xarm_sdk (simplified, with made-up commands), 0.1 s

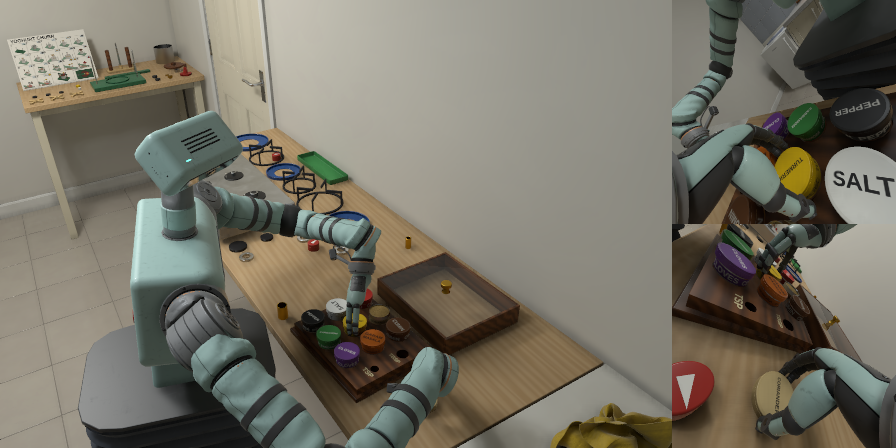R 479 -210 14, 0 0 -100, 39 92 0, 52, tips 13 7 105, 20 71 105, 5 71 105. L 393 25 60, 0 0 -100, 38 92 0, 67, tips 13 1 105, 20 -79 105, 5 -79 105. Base. Camera 117 -1016 969, 19 84 -51, 97 -25 -4
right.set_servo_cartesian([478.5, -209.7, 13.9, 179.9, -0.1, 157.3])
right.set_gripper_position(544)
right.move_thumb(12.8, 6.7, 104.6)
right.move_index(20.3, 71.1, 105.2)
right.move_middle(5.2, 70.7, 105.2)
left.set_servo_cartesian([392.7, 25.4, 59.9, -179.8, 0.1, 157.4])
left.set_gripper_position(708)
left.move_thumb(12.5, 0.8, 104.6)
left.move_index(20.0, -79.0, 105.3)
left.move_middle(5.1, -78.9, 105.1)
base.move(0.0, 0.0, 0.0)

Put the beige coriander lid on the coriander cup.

right.set_servo_cartesian([478.6, -208.4, 33.1, 179.9, -0.1, 157.3])
right.set_gripper_position(386)
right.move_thumb(13.6, 25.4, 102.7)
right.move_index(19.2, 60.3, 104.4)
right.move_middle(5.2, 60.9, 103.3)
left.set_servo_cartesian([395.2, 29.9, 78.5, -179.8, 0.1, 157.4])
left.set_gripper_position(715)
left.move_thumb(12.6, 0.9, 104.6)
left.move_index(20.0, -79.0, 105.2)
left.move_middle(5.1, -79.0, 105.0)
base.move(0.0, 0.1, 0.0)
